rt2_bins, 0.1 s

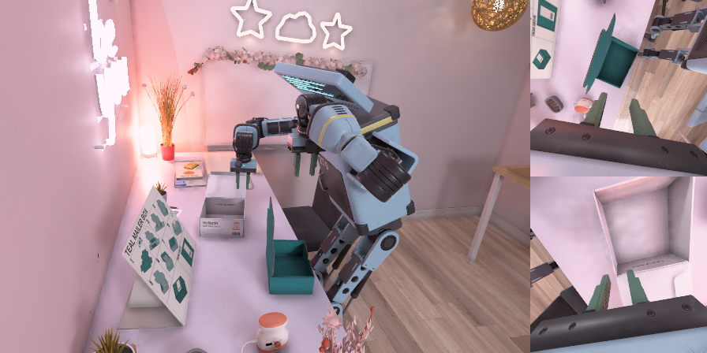R 423 -168 170, 1 0 -100, 98 -22 1, 30. L 312 254 410, 0 0 -100, -100 -1 0, 40. Base. Camera 700 1215 839, -24 -88 -40, -97 24 5

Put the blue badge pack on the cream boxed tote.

0 134 111 137 130 126 118 180 128 128 128 128 128 128 161 128 128 128
